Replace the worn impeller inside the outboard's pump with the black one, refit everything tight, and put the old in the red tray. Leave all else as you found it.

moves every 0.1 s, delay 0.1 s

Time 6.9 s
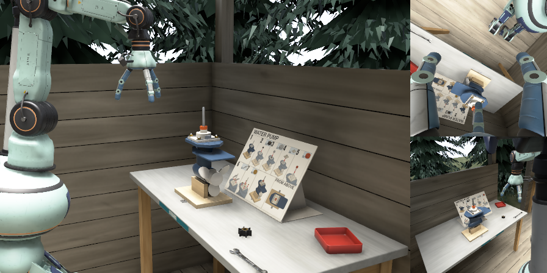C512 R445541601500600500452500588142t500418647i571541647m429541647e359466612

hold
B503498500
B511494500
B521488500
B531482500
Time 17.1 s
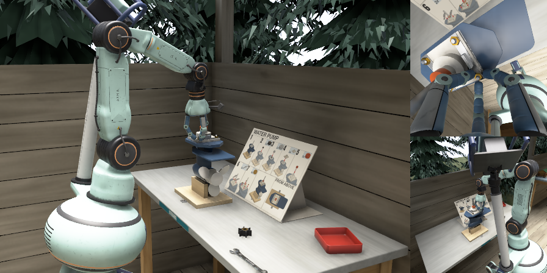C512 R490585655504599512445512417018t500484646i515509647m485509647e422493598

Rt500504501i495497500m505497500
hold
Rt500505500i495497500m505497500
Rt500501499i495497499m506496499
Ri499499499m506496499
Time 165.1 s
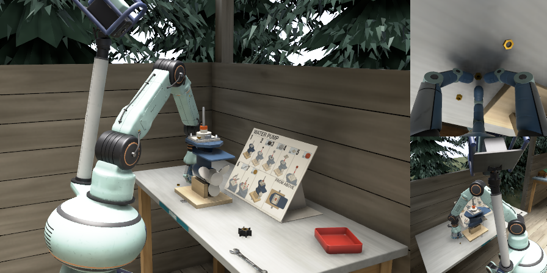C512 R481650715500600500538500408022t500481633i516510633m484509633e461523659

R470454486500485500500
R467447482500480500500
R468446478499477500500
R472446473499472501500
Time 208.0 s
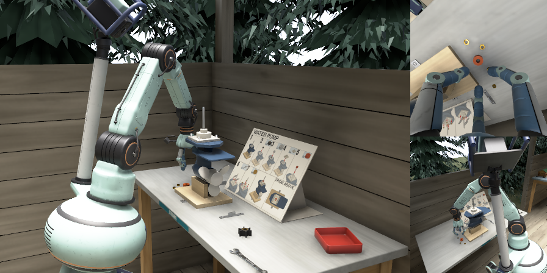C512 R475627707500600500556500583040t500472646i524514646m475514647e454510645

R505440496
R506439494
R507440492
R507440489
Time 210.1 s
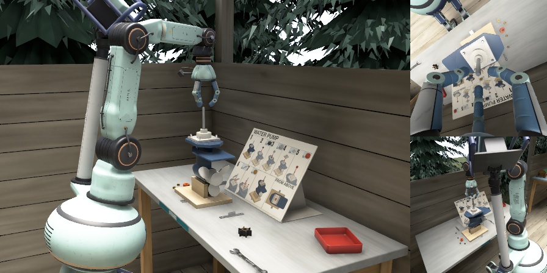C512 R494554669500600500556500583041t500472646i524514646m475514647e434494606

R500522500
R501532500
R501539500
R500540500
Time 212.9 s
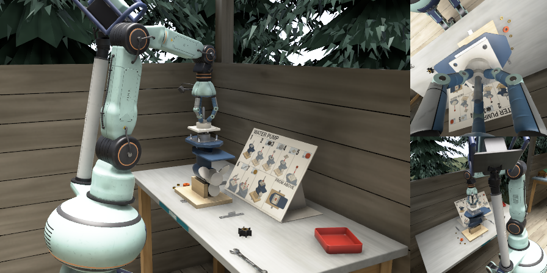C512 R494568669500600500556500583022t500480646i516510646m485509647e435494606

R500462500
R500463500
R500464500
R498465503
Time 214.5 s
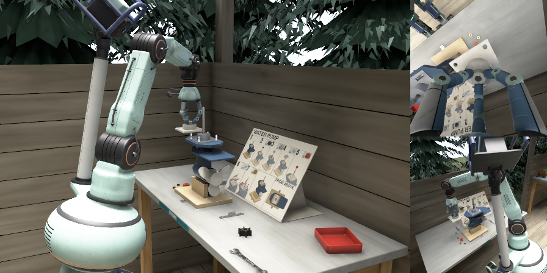C512 R477582713500600499556501583022t500480646i517510646m485509646e447501631

R494559527
R495560526
R496561525
R496560525
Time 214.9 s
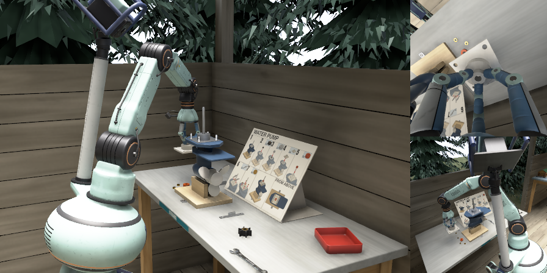C512 R474611726500600499556501583022t500480646i517509646m485509646e452512650

R496561524
R496560522
R498551515
R500539508
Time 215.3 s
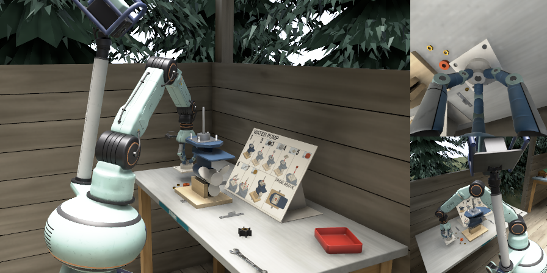C512 R472633734499600499556501583022t500480646i517509646m485509646e454522662

R500527503m509492495
R500516500
hold
hold
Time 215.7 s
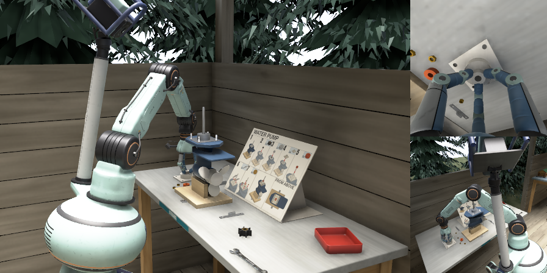C512 R472643736500600500556500583022t500480646i517509646m485509646e456529667

R500501500
hold
Rt500507497i493495497m507494496
Rt500502499i498498499m502498499
Rt500499500i501501500m499501500
Rt500497500i503502500m497502500
Rt500495500i504502500m496502500
Rt500492500i507504500m492505500
Rt500495500i505503500m494504500
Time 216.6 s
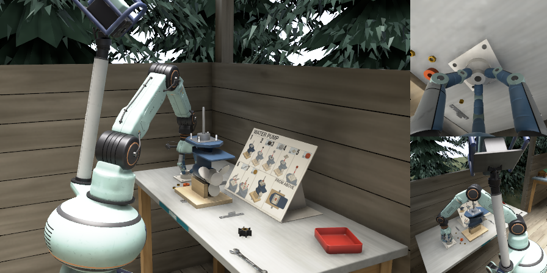C512 R472643736500600500556500583030t500476647i520511646m481511646e456529667

hold
hold
hold
R500496500
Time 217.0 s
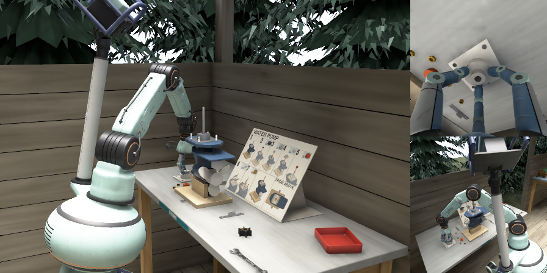C512 R472643736500600500556500583040t500472647i524513646m476514646e456529667

R500491500
R500488500
R500488499500502500500
R501488497500510500500
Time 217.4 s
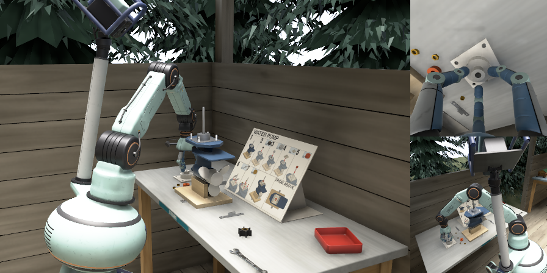C512 R472639736500600500556500583040t500472647i524514646m476514646e455527666

R502489495500519500500
R503491492500527500500
R503495491500529500500
R502497492500523500500
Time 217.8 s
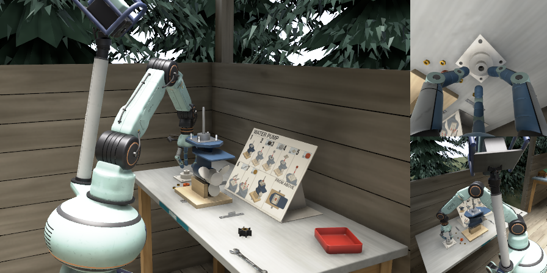C512 R473635733500600500582500557040t500472647i524514646m476514646e455523662

R502498494500516500500
R501500497500508500500
hold
R500500500
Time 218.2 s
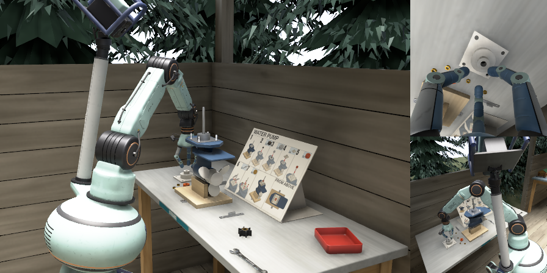C512 R474635731500600501590500544040t500472647i524514646m476514646e455522661

hold
Ri500501501
Rt500493503i507504503m493504503
Rt500478505i522513505m478512505
Rt500460503i533519503m467519503
Rt500457498i538522498m464521498
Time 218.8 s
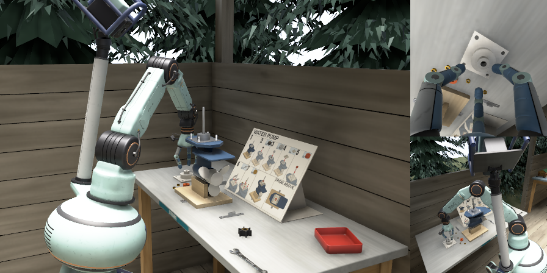C512 R474635731500600500590500544085t500449652i544525651m457525652e455522661

Rt500471496i527516495m472516495
Rt500484495
Rt500493497
hold
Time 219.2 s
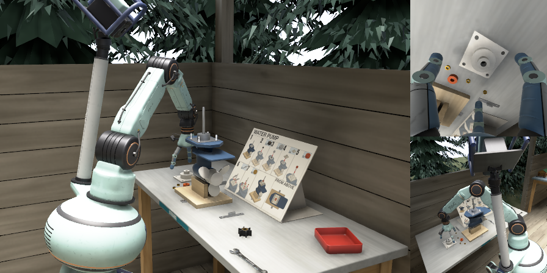C512 R474635731500600500590500544142t500419647i569540647m430540647e455522661

Rt500499500
Rt500506501i495497500m505497500
R500497499t500514500i490494500m510494500
R499494498500500499500t500512500i490494500m510494500
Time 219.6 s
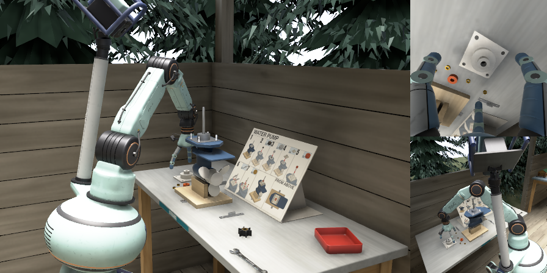C512 R474634731500600500590500544141t500421647i567539647m432539647e455522661

R498491496t500509499i491495499m509495499
R498489495t500506500i491495500m509495500
R497486494t500505500i490494500m509494500
R497483493500500499500t500506500i490494500m510494500
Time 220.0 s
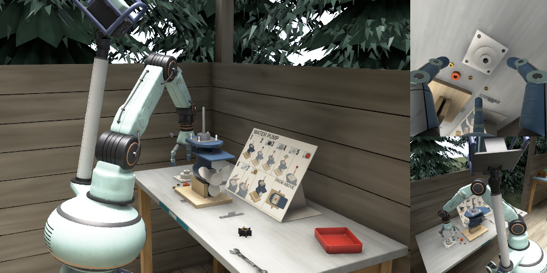C512 R473630729501600501590499544113t500434647i555532647m445532647e454520659

R496480491t500507500i490494500m510494500
R496478490500500499500t500508500i490494500m510495500
R496476489501500498500t500508500i490494498m510494499
R495475488501500498500t500508500i490494494m510494495
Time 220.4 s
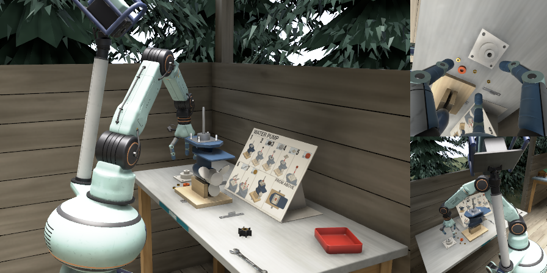C512 R472621725503600501590497544088t500443647i542525647m457525647e452514653

R495475487501500498500t500508500i490494490m510494491
R495475487500500498500t500508500i489494488m511494487
R495476486500500498500t500511495i490494492m510494491
R495477486501500498500t500512491i490495496m510495495
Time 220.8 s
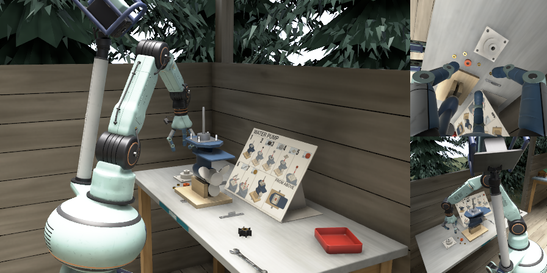C512 R470610720506600503590493544060t500453647i528516635m471517636e448507644

R495477485501500497500t500512488i491495498m509495498
R495477484501500497500t500512490i490494499m511494499
R495478483501500497500t500509495i495497500m505497500
R495478482501500497500t500507498i496497500m504497500
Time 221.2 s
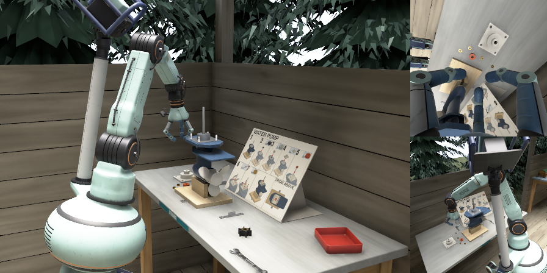C512 R468600713510599505589488544032t500470634i517510633m482510633e445502633

R495479481501500496500t500505500m502498500
R496480481502501496500t500505500m502499500
R497481480502500496500t500507500
R497483478502500495500t500507500
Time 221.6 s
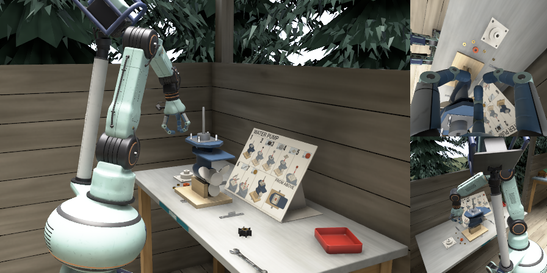C512 R466589703517598509588481543022t500478633i515508632m485509633e440496617

R498485476502500494500t500503500
R499486475502500494500t500501498i497498498m503498498
R502488474502500494500t500500499i499500500m501500500
R504490473503500494500t500502500i500501500m499500500
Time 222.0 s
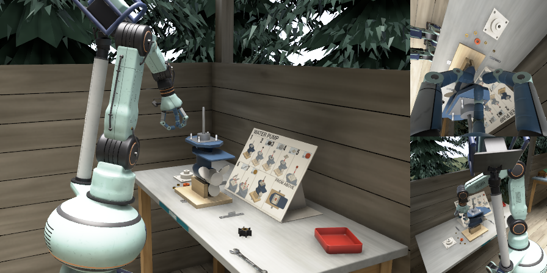C512 R466584694525596512586472542017t500481632i514507632m486508632e438495607

R506493473503500494500i501501501m499501501
R508495474502500494500
R511497475502501494500
R514499476502501495500
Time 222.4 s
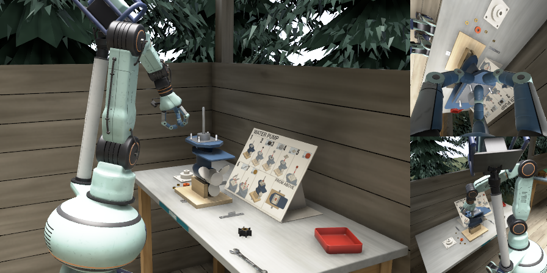C512 R470581681534592517583462540018t500483632i514508632m486509633e434495589

R517500477502500495500
R518500479501500496500
R519500481501500497500
R520500484
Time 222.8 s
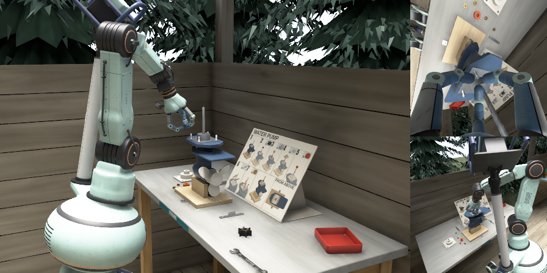C512 R477581673539590520581456539018t500483632i514508632m486509633e429496582

R518500488500500499500
R516499490
R514499492
R512499494500501499500
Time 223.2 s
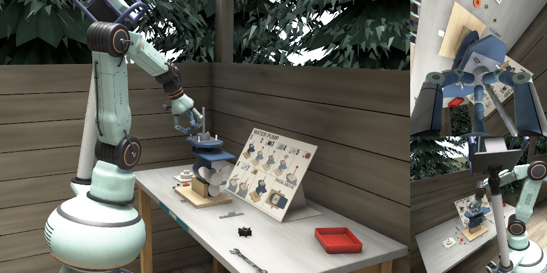C512 R486580667540589520580455539018t500483632i514508632m486509633e422495582

R509499495
R506500496
R503500498
hold
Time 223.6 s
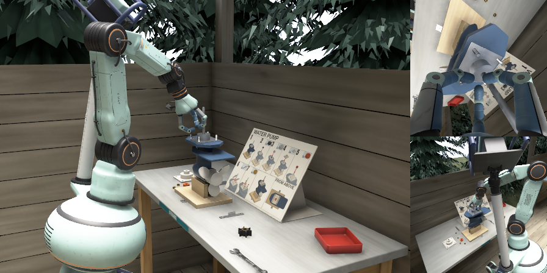C512 R488580666541589520580455539018t500483632i514508632m486509633e420495583

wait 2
Ri500500501m500500501
Ri505503503m495502503
hold
Ri505503503m495503503
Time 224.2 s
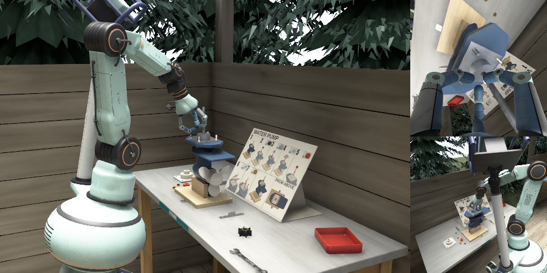C512 R488580666541589520580455539022t500483632i517510635m482510635e420495583

Ri505503502m495503502
Ri505503502m495503502
Ri505503502m495503502
Ri505503502m495503502
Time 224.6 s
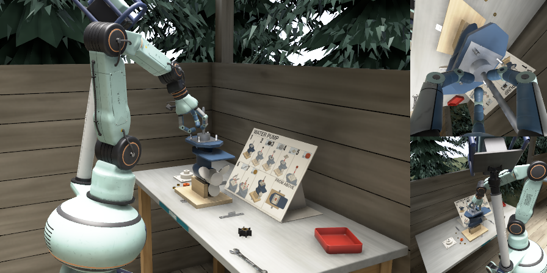C512 R488580666541589520580455539031t500483633i523513637m477513638e420495583

Ri505503502m495503502
Ri505503502m495503502
Ri505503502m495503502
Ri505503501m495503501
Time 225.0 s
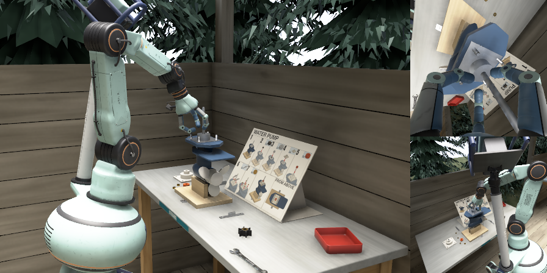C512 R488580666541589520580455539039t500483633i528516639m472516640e420495583

R500502501i504502502m495503502
R503510501500499500500i503502502
R505518502i503501501
R505519502i503501501m497501501
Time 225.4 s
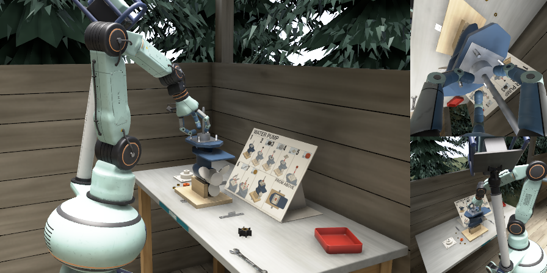C512 R489583666541589520580455539046t500483633i533519642m467519642e421495584

R504517502i503501501m498501501
R503509501m498501501
R501503500i501501501m498501501
Ri501501501m498501501
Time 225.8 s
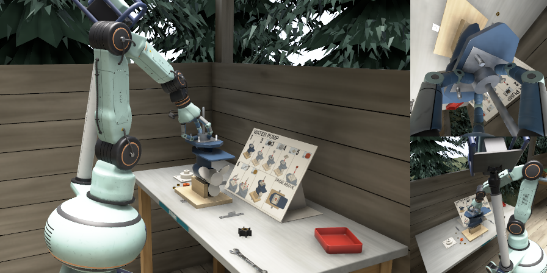C512 R491589667541589520580455539050t500483633i536520643m464520643e423494588

Ri501501501m498501501
Ri497499501m503499501
Ri497499501m503499501
Ri497498501m503499501
Ri497498501m503498501
Ri497498501m503498501
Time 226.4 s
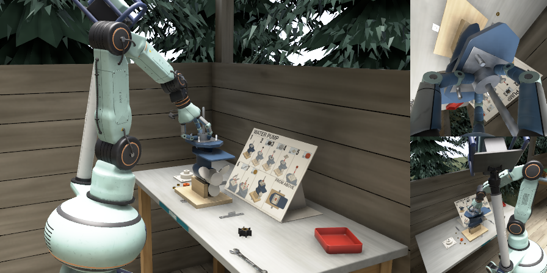C512 R491589667541589520580454539048t500483633i534520644m466520645e423494588

Ri497498501m503498501
Ri497498501m503498501
Rm503498501
Ri497499501m503498501
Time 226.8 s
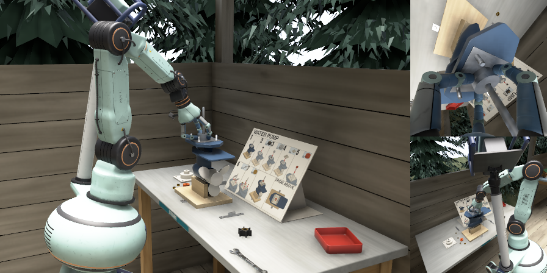C512 R491589667541589520580454539045t500483633i533518646m468519646e423494588

Rm503499501
Ri496500501
Ri496500501m504499501
Rm505499500
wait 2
R500499500
R500493500
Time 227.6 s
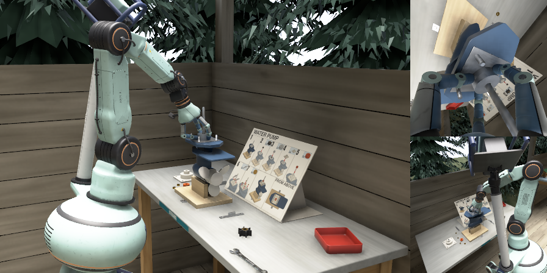C512 R491589667541589520580454539044t500483633i532519648m468518648e423494588

R500485501
R500475501
R500467500
R500464500
